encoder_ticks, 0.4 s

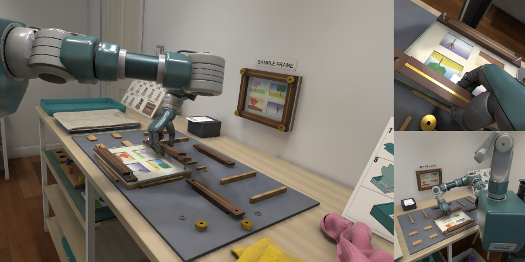R joints 62 88 -77 104 107 -96 -107, 306 -420 847, -8 -27 -96, -59 79 -18, 12, tips 15 35 122, 23 66 125, 6 60 121, -10 43 55, -21 38 55. Torso joints 641. Base. Camera -624 -460 1188, 96 -6 -27, -3 -99 10
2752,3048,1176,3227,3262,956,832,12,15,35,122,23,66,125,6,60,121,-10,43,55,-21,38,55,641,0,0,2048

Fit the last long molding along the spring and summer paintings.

2757,3078,1187,3307,3194,997,882,0,16,46,118,22,60,123,6,59,121,-10,43,55,-20,38,54,641,0,0,2048
